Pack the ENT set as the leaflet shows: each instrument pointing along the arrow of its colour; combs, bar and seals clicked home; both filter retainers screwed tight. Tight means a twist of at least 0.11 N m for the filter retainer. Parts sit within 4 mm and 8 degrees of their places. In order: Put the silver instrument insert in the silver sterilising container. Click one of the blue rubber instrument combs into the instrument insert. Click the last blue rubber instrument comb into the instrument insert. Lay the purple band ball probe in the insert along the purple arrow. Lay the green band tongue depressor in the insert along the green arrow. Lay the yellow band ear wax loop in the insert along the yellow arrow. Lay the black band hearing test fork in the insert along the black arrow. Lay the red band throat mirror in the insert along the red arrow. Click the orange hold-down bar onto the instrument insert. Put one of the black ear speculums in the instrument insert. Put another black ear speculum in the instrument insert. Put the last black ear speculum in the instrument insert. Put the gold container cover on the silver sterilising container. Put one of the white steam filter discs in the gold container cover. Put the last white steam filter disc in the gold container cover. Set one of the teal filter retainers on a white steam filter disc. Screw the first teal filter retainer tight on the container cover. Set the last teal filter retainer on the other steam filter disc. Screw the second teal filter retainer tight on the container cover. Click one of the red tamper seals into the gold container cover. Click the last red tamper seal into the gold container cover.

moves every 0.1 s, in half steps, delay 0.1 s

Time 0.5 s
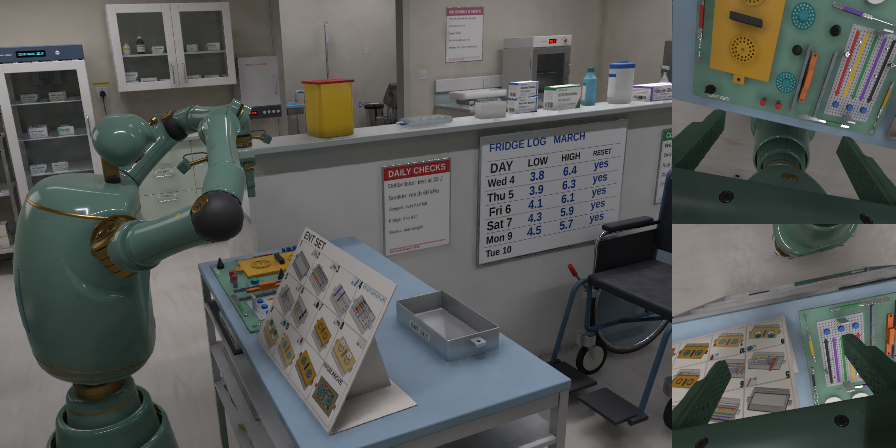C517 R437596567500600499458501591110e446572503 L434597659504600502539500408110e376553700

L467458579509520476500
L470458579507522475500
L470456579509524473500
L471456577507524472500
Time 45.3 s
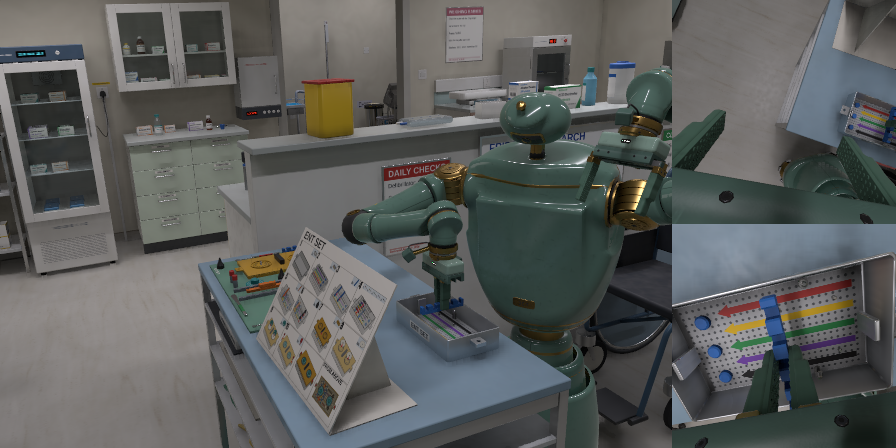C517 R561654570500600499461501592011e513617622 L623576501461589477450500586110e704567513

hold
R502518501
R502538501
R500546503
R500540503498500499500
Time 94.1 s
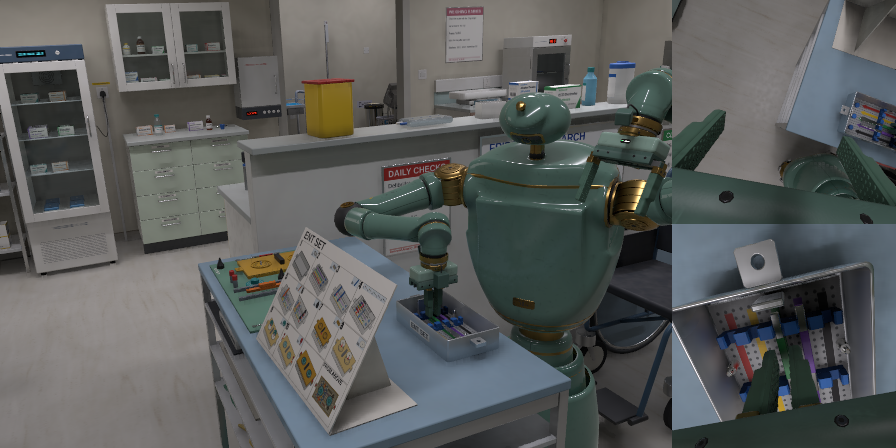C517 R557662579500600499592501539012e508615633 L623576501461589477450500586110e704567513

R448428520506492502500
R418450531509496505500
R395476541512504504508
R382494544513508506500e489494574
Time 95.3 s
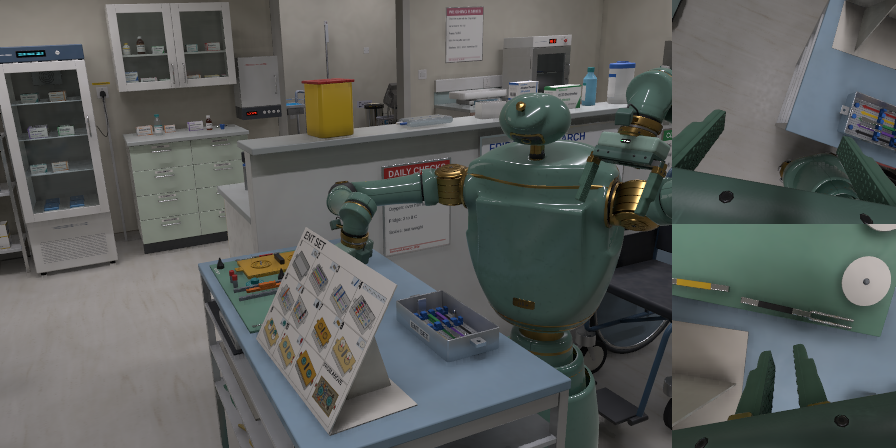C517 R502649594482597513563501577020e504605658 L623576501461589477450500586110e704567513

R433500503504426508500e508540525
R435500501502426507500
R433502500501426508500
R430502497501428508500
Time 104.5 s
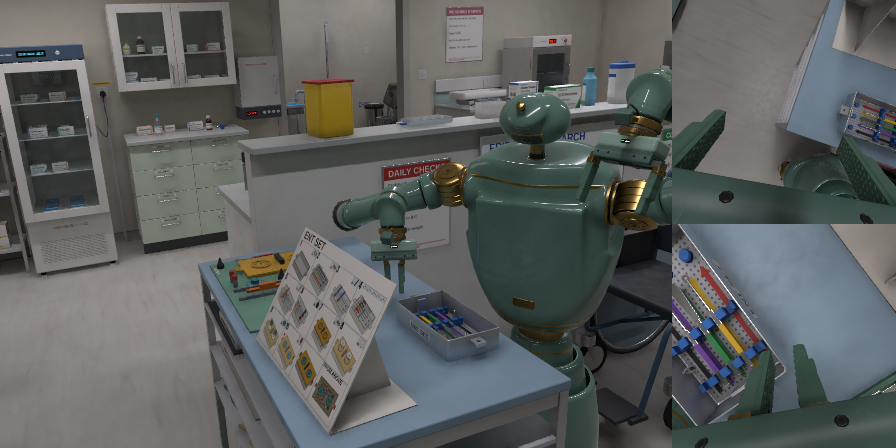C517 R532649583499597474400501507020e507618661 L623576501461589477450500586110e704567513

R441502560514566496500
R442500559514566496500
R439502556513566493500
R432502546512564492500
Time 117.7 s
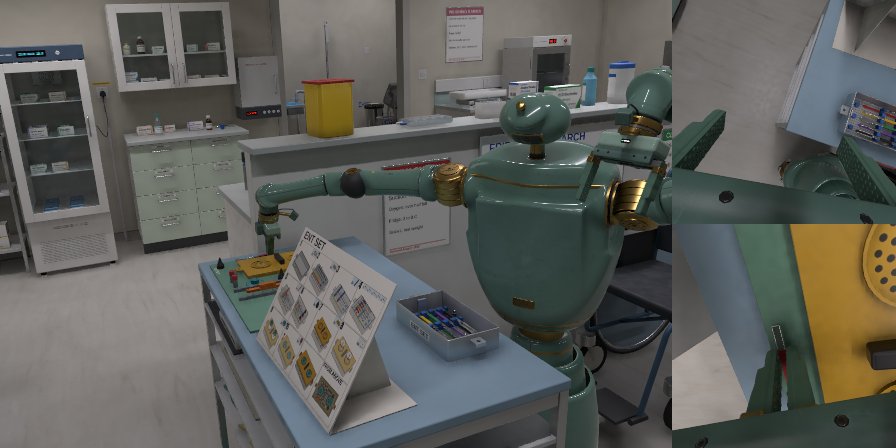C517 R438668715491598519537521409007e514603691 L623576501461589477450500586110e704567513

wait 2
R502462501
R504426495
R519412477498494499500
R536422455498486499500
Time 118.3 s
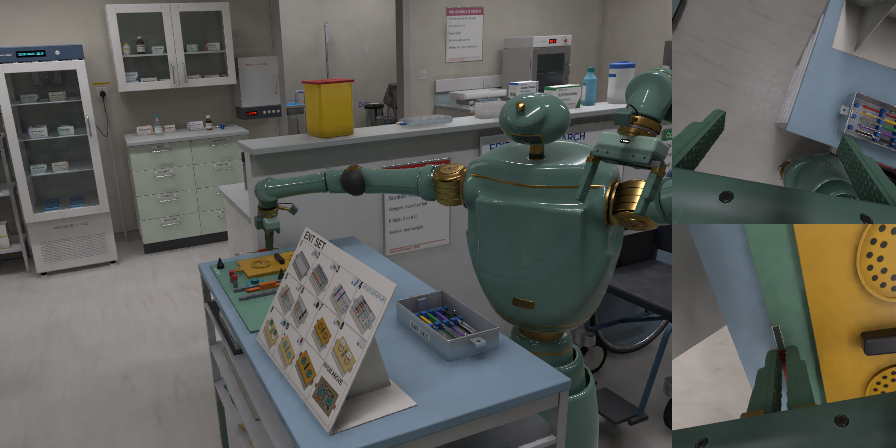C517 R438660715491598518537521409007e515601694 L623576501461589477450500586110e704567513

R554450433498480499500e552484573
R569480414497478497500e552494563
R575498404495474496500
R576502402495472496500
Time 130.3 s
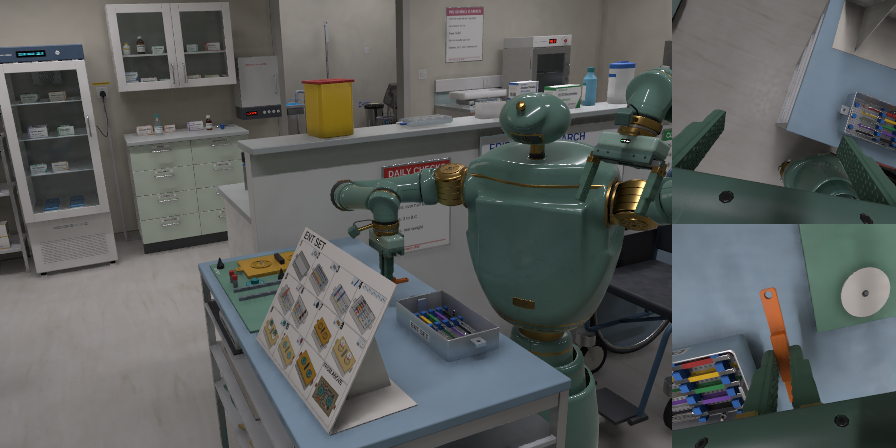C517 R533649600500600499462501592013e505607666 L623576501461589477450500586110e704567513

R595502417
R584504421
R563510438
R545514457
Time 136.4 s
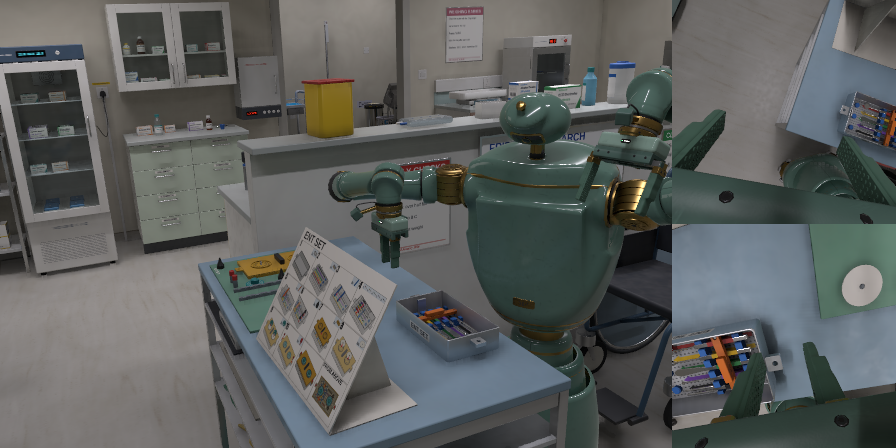C517 R530636601501600498459502591038e505599664 L623576501461589477450500586110e704567513

R398490588502498501500
R398502588502498501500
R398512588502496501500
R398522588
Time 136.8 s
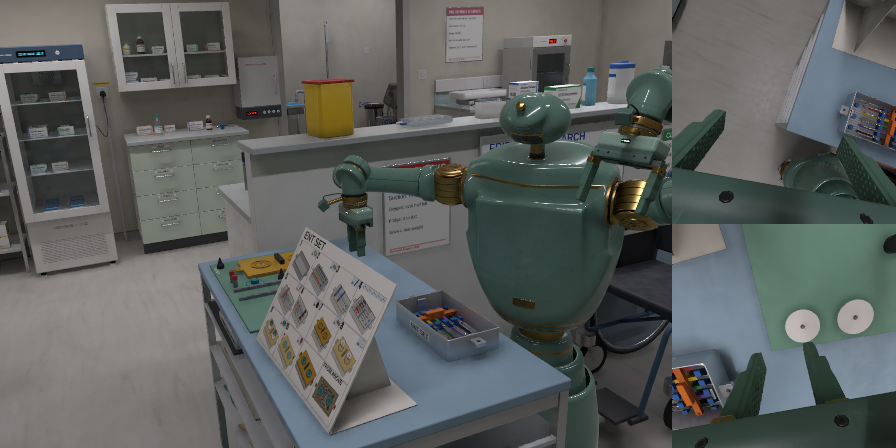C517 R510635619501600498457502590038e511598687 L623576501461589477450500586110e704567513

R401530587500498503500
R402538586500498503500
R407546584
R412556578502498501500
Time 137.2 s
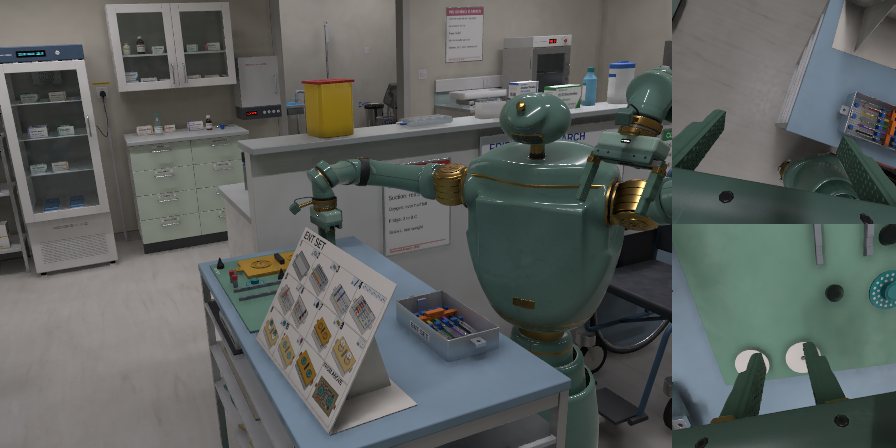C517 R489641636501600498455502589038e520596701 L623576501461589477450500586110e704567513

R423564569
R449564547502498504500
R474558525
R491534511
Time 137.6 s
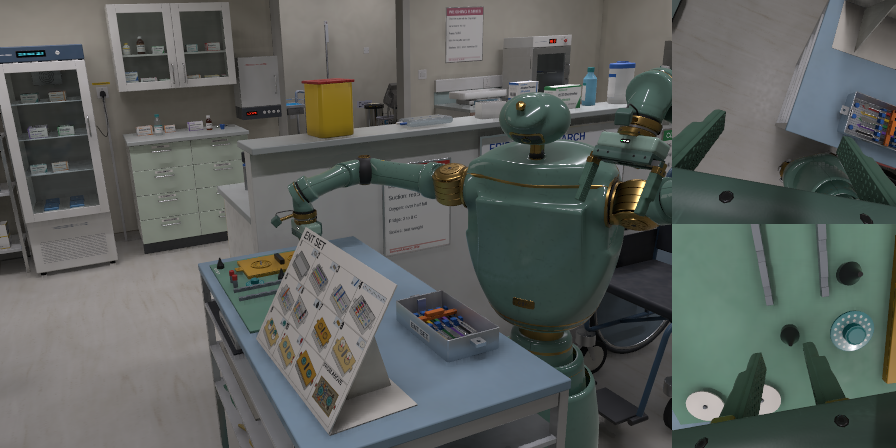C517 R476654647500600499454501589038e522596704 L623576501461589477450500586110e704567513

R498512506
hold
hold
R500520500
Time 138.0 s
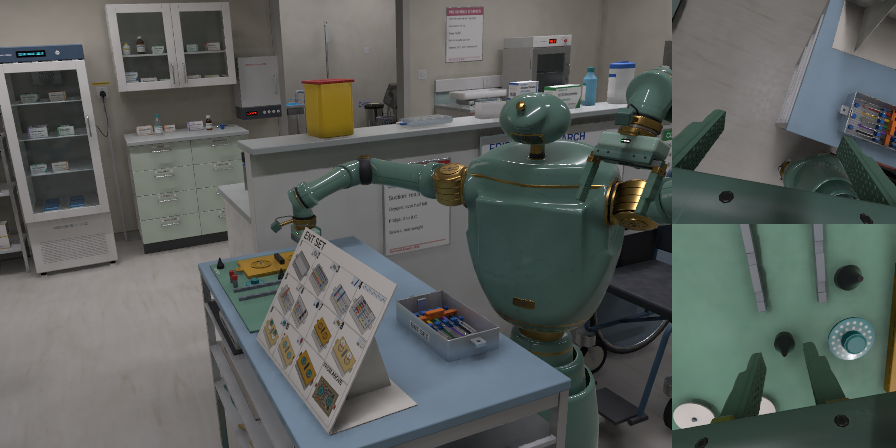C517 R475657648499600499454501589038e522596704 L623576501461589477450500586110e704567513

R498538499
R500542500
R500534500
R502524501
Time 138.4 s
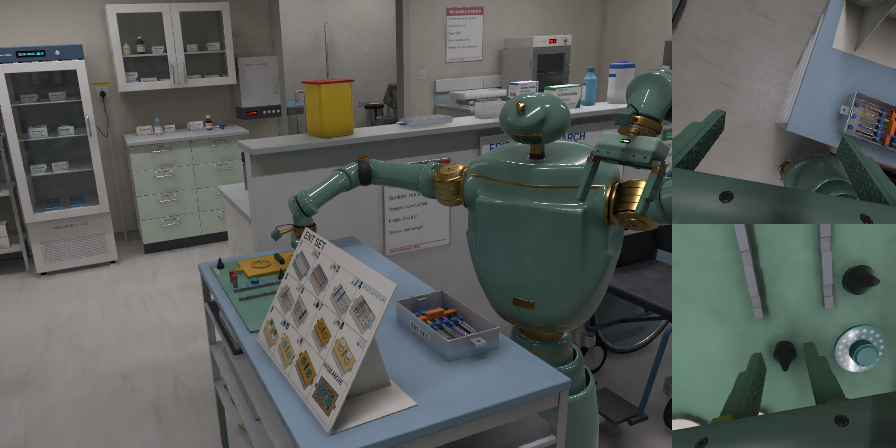C517 R475664648499600499454501589038e522596703 L623576501461589477450500586110e704567513

R500516500
R500508500
hold
hold
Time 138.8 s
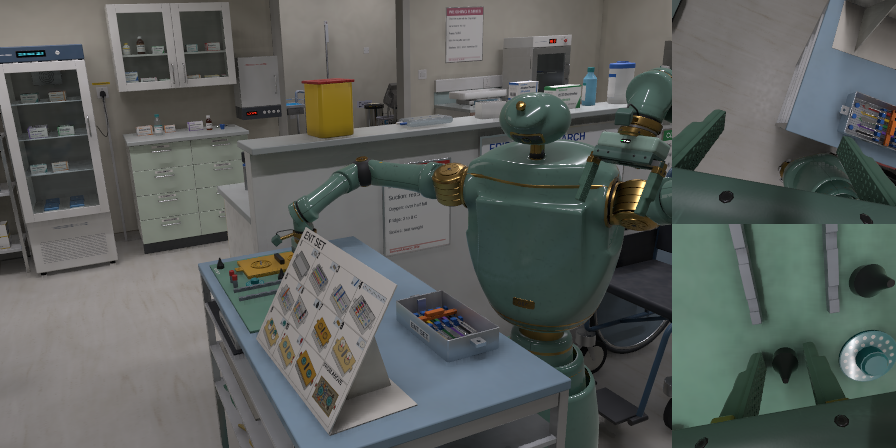C517 R475667648499600499454501589038e521597703 L623576501461589477450500586110e704567513

R502498501500500500479
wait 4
R500500500500500500490
hold
hold
hold
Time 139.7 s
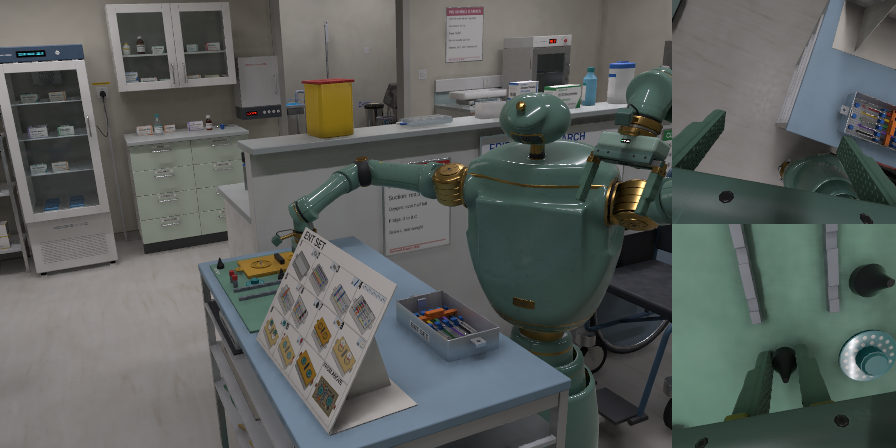C517 R475667648499600499454501589023e521597703 L623576501461589477450500586110e704567513

R502472501
R504442498
R514412486498498499500
R528400471498494499500
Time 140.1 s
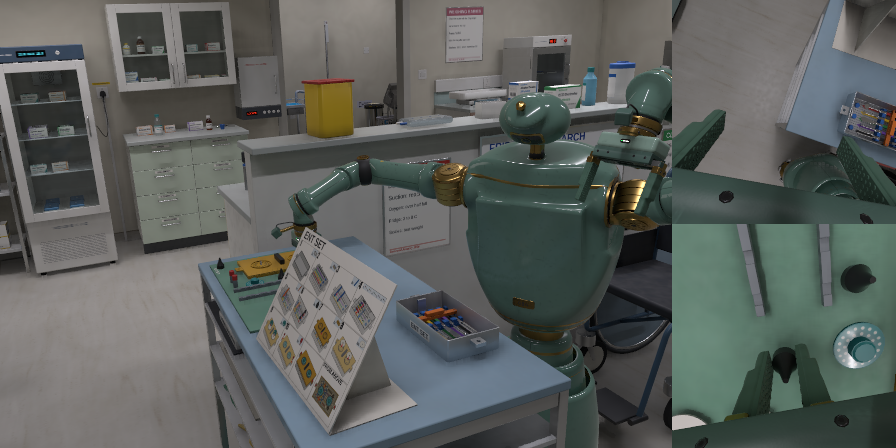C517 R476659647499600499454501589023e522596704 L623576501461589477450500586110e704567513

R553410450500492500500
R575430429501490498500
R589448418501486498500
R594460412500484497500
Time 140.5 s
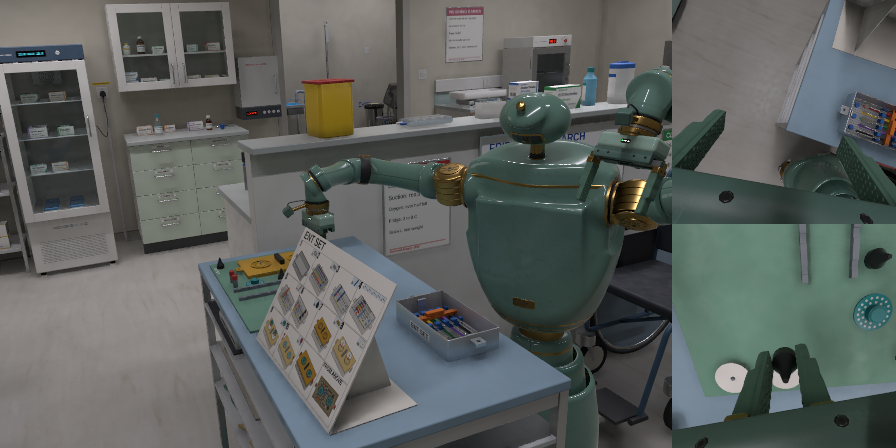C517 R488642636499600498448501586023e521595702 L623576501461589477450500586110e704567513

R596468410500484497500
R597472411500484497500e455514428
R599478410501484498500
R600482408500484500500
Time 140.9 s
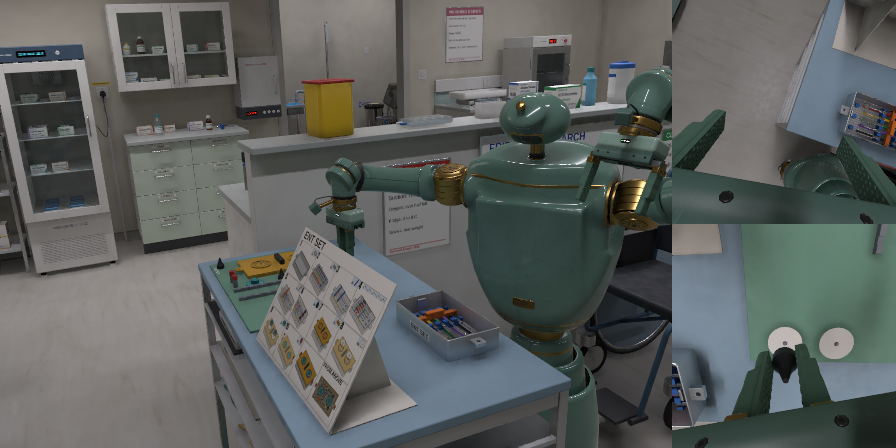C517 R507635618499600499439501579023e513598691 L623576501461589477450500586110e704567513

R600490408498482499500
R599496410498482499500
R600502411500482497500
R601506410500482497500
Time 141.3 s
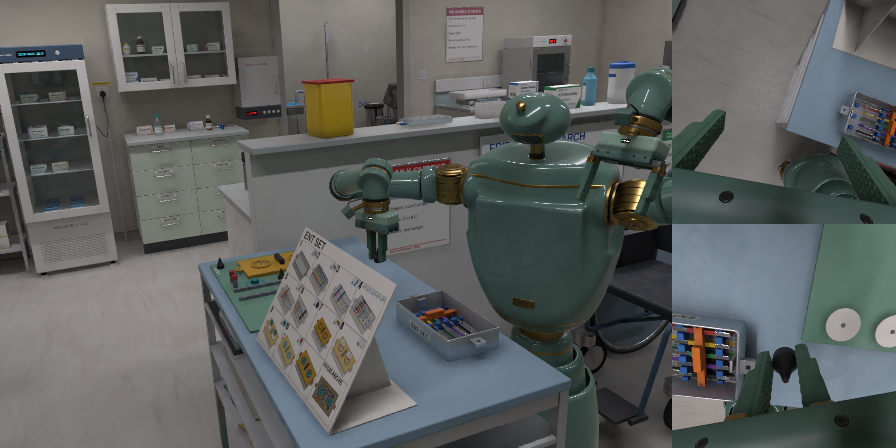C517 R527634599499600499430500571023e505599669 L623576501461589477450500586110e704567513

R600512408498482499500
R599518410498484499500
R599526413498484499500
R599530413498484499500
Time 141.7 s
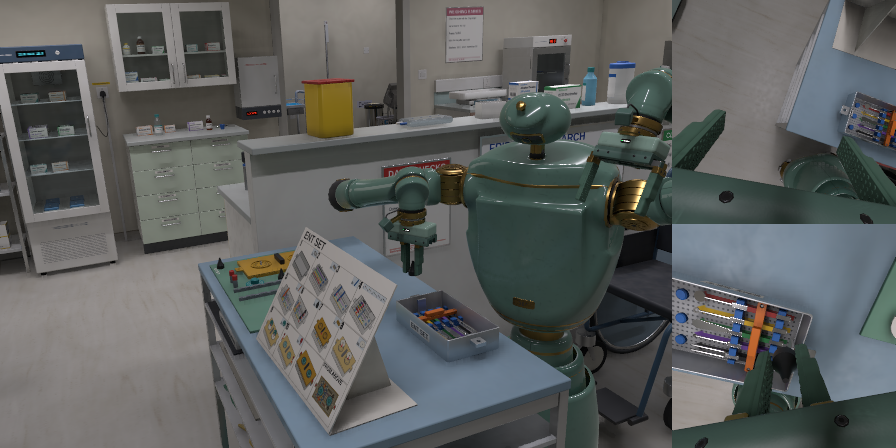C517 R548637581500600499422501562023e505600641 L623576501461589477450500586110e704567513

R598536414498486499500
R595542415497486500500e559538386
R591546419497488500500e567546398
R586548425498490499500e569546412
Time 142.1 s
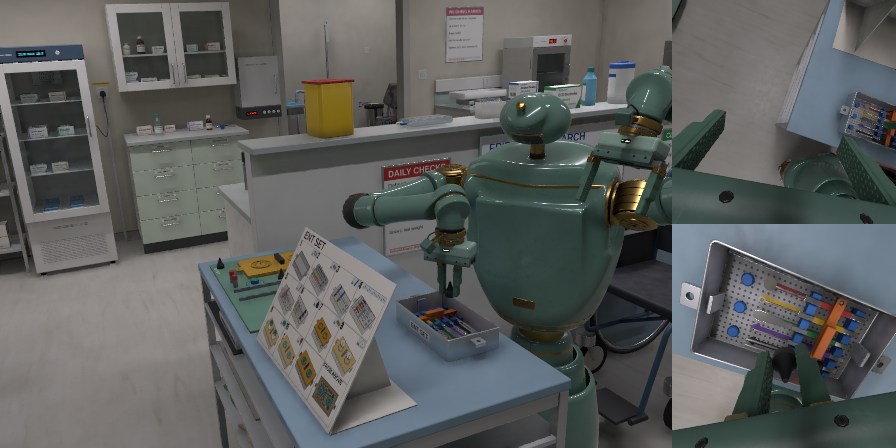C517 R567645563501600500415501553023e514604615 L623576501461589477450500586110e704567513

R566544443498492499500e557542438
R543540463
R521524481497498500500
R508510493
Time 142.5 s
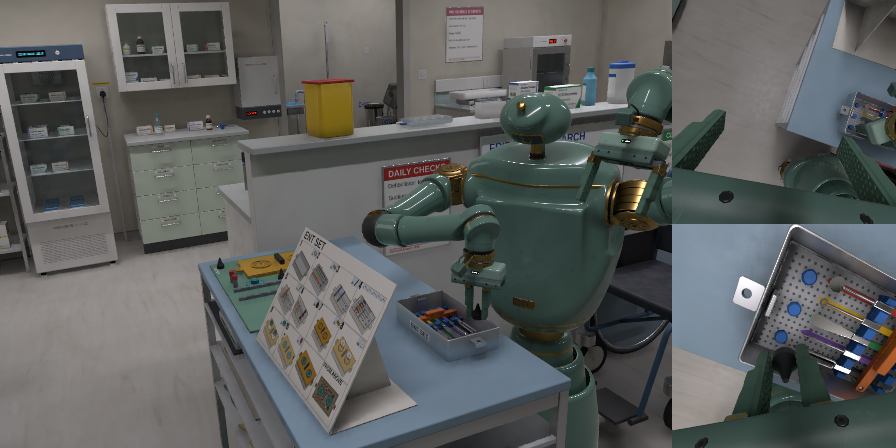C517 R579653552501600500413501550023e526612601 L623576501461589477450500586110e704567513

hold
hold
R499520502
R500542500
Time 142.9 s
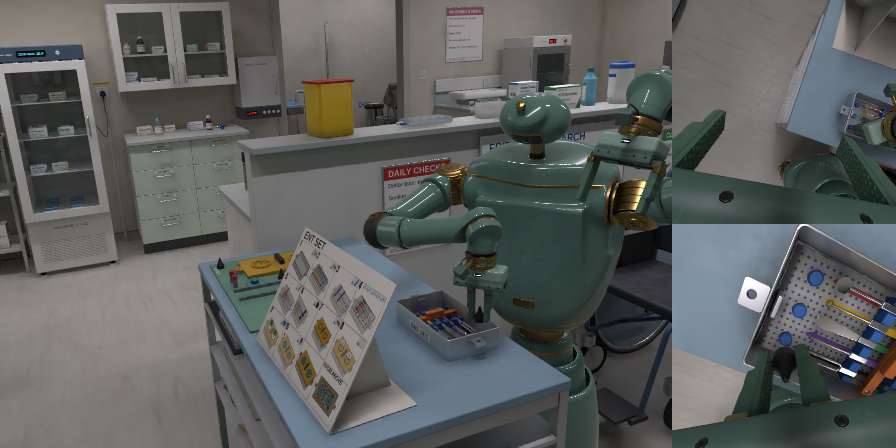C517 R579654552501600499413501549023e527614600 L623576501461589477450500586110e704567513

R500548500
R502540501
R500532503
R500524503
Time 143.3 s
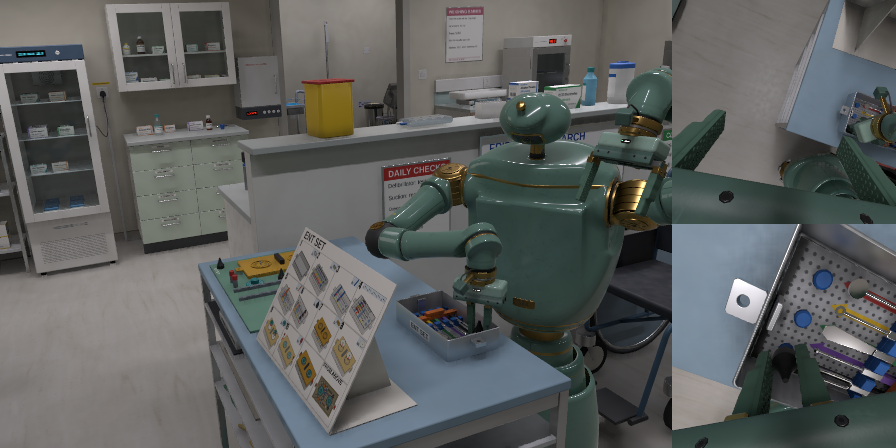C517 R579663551501600499413501549023e528621602 L623576501461589477450500586110e704567513

R500516500
R500510500
R502506501
hold
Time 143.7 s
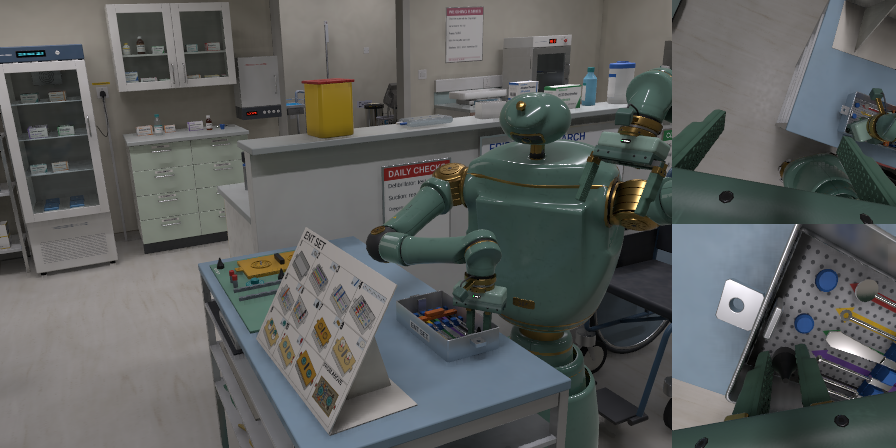C517 R579666551501600499413501550023e528624603 L623576501461589477450500586110e704567513

hold
hold
R500498500500500500510
R500498500500500500507
hold
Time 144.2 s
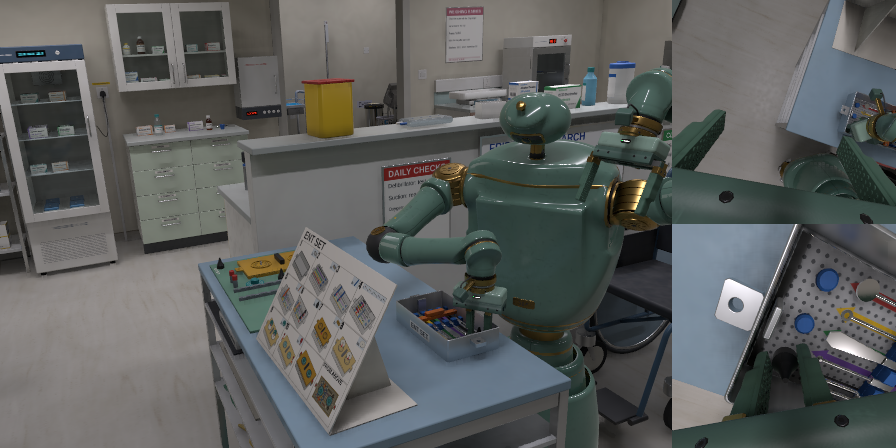C517 R579667551501600499413501550033e529624603 L623576501461589477450500586110e704567513

hold
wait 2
R502484501
R502464501
R500444500e493462489
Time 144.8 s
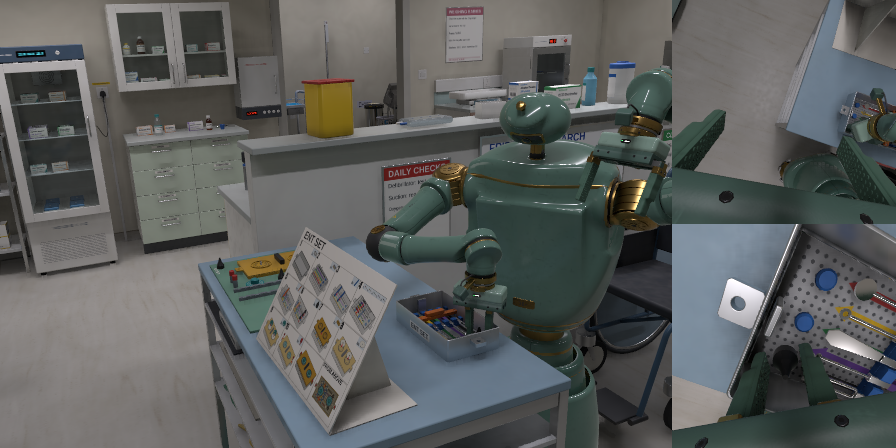C517 R579665551501600499413501549030e528623602 L623576501461589477450500586110e704567513

R493434505500502500500
R469432526500510500500
R440436552500520500503
R417458571501528498500
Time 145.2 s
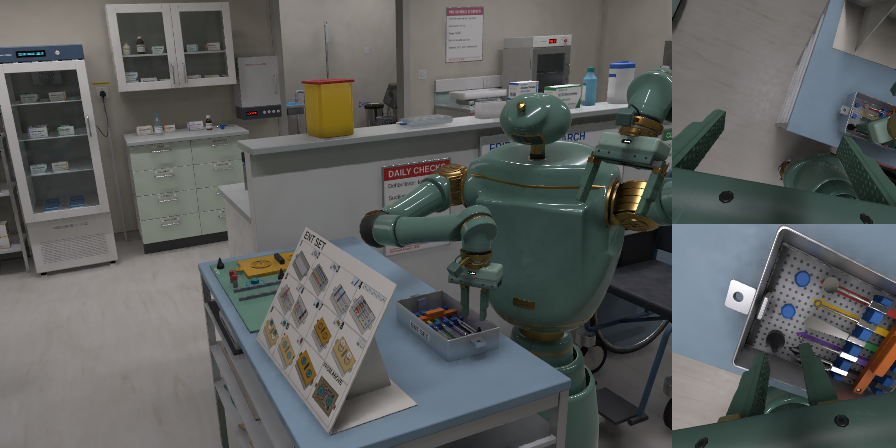C517 R575651555501600498415501553030e524613603 L624576500461589478450500586110e704567513

R406480581501532498500
R404492584501534498500e438492615
R405494583501538498500e449494621
R405496583503540500500e460492622
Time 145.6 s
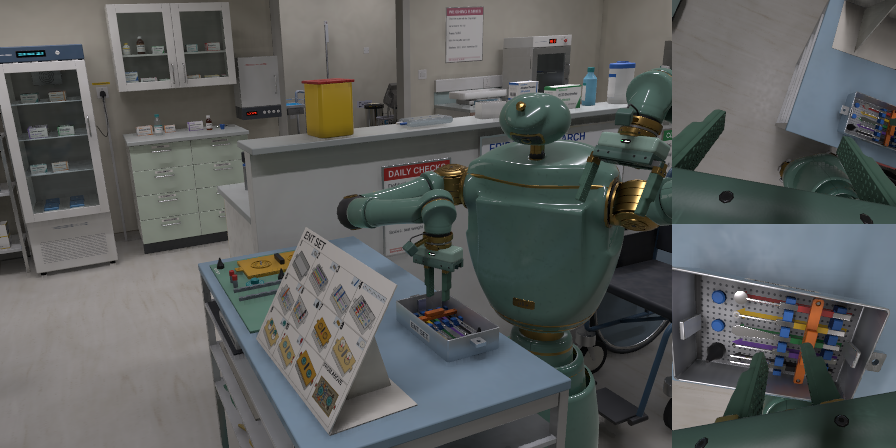C517 R556647571501600498430502571033e511607623 L623576501461589477450500586110e704567513

R405496583502542501500
R408498582502544501500
R408500582502544501500
R408500582503544500500
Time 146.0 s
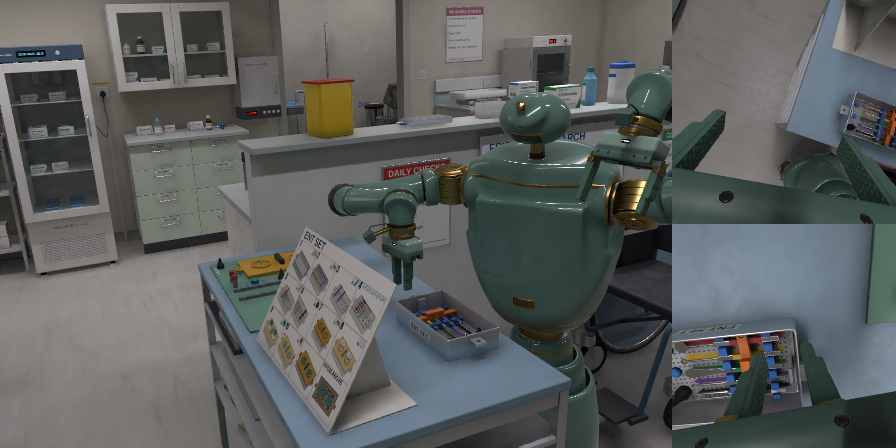C517 R537646588501600498455502589033e504605649 L623576501461589477450500586110e704567513

R406500581503546500500
R407500580502548501500
R410500579502548501500
R409502581502546501500
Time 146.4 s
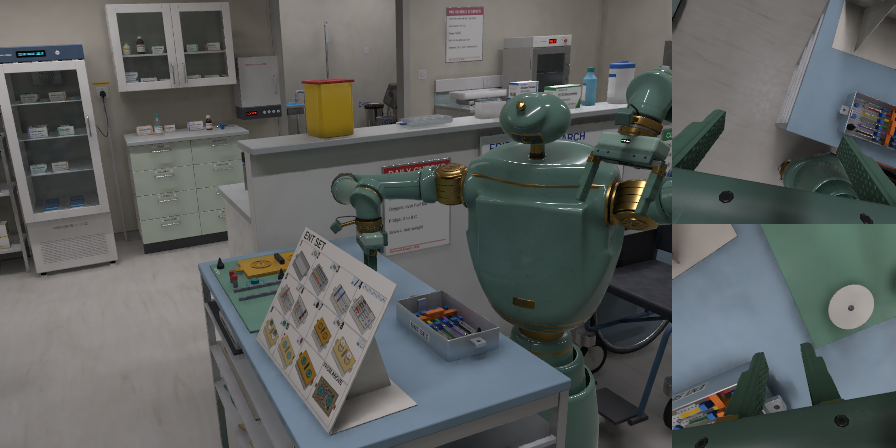C517 R518646604500600498486502599033e506603674 L623576501461589477450500586110e704567513

R410502579502546501500
R410502579502546501500
R410502579502546501500
R409504581500544500500
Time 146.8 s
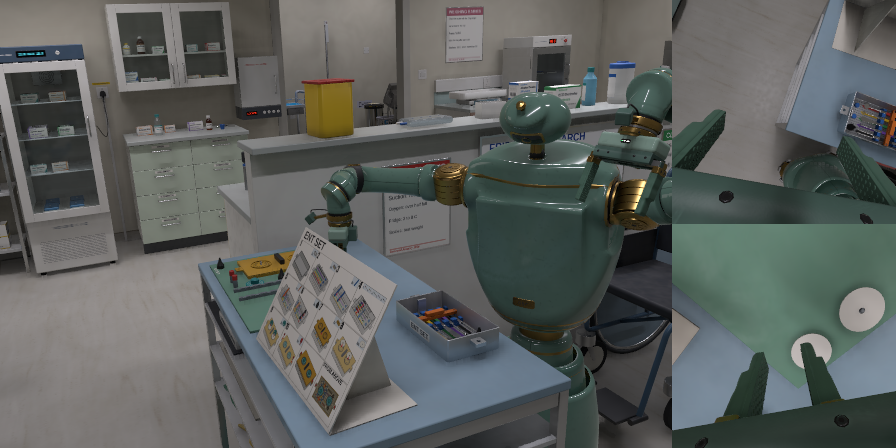C517 R499647621500600499519501598033e513600690 L623576501461589477450500586110e704567513

R409504581500542500500
R408506582502542501500
R408506582500540503500
R408506582500538503500
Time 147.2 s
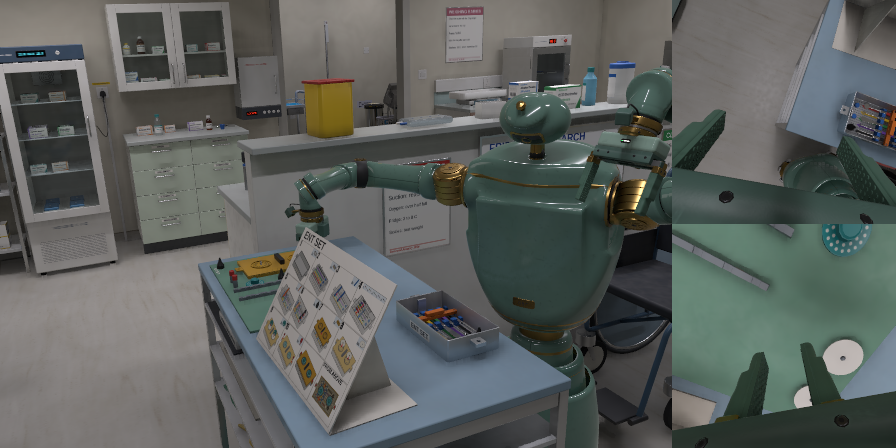C517 R480648637500600498548501588033e518597699 L623576501461589477450500586110e704567513

R408506582502534501500
R407512580502530501500
R415522573502528501500
R441534550500520503500
